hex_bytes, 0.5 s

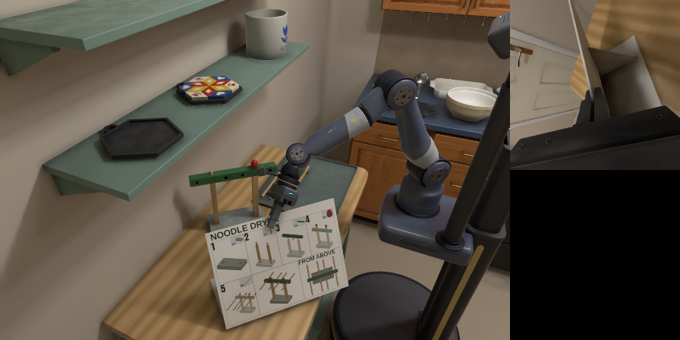R 31 763 791, -40 72 -57, -30 49 82, 3. Base. Camera 1865, -1 58 82, 100 2 0

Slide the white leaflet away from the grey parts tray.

8387ED8376E192F9BDFFF800800800
